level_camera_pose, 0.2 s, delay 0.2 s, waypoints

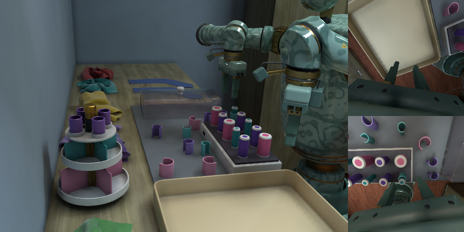R 215 375 1225, 0 100 -1, -40 0 91, 54. L 268 310 702, 0 100 -1, 41 1 91, 37. Base. Camera 1331, 1 36 93, 100 -4 0
R554594556500600499460500591054 L567577426500600499541501591037 B500500500

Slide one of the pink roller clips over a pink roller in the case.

R534598564500600500423500564059 L567577426500600500540500591037
